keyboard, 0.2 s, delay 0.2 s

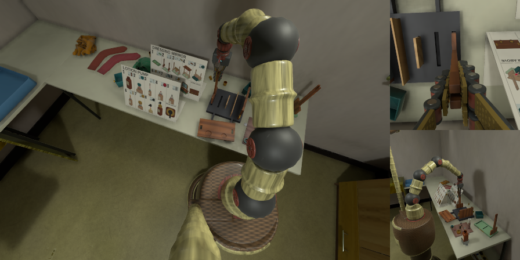R 141 731 658, -1 100 -1, -93 0 36, 11. Base. Head 2 67. Camera 985, 0 92 39, 100 0 0

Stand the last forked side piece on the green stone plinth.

> d20 r40 s3 q1 x11
